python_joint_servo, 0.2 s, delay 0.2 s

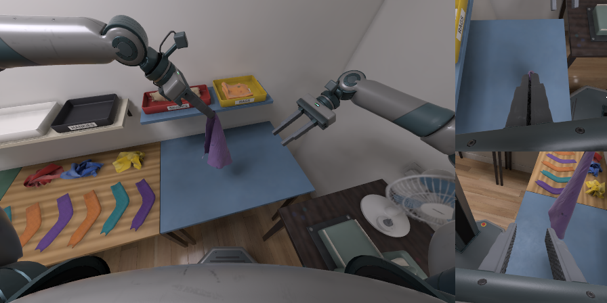R joints 74 58 -74 101 133 -76 -75, 518 -194 403, -30 74 -60, 93 37 0, 47. L joints 112 45 -100 122 103 -51 10, 539 58 494, 17 -55 -82, -93 -37 6, 2. Torso joints 871. Base. Head 0 52. Camera 132 -1 810, 62 0 -79, 0 -100 0
right.servo_j([1.289, 1.010, -1.296, 1.765, 2.315, -1.329, -1.312])
right.gripper.move(0.047)
left.servo_j([1.948, 0.782, -1.753, 2.136, 1.801, -0.889, 0.166])
left.gripper.move(0.002)
torso.move(0.871)
base.move(0.000, 0.000, 0.000)
head.move(-0.001, 0.902)

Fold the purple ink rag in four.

right.servo_j([1.125, 1.019, -1.299, 1.730, 2.441, -1.184, -1.473])
left.servo_j([2.082, 0.637, -1.822, 2.048, 1.907, -1.125, 0.332])
left.gripper.move(0.000)
torso.move(0.869)
head.move(-0.001, 0.901)
